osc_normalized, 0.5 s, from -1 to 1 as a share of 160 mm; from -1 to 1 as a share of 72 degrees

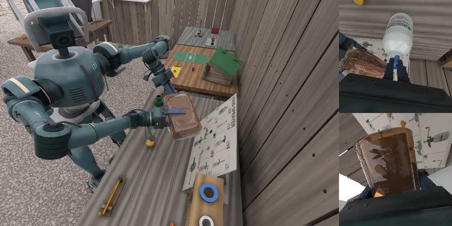R 554 114 222, 78 63 -4, -20 19 -96, 90. L 442 233 235, 61 1 -79, -3 100 -1, 11. Base. Camera 774 -383 746, -36 64 -68, 86 51 3

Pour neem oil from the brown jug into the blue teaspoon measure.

[-0.001, 0.003, -0.004, 0.000, 0.000, 0.000, -0.46, 0.000, 0.000, 0.000, 0.000, 0.000, 0.000, 1.00, 0.000, 0.000, 0.000]
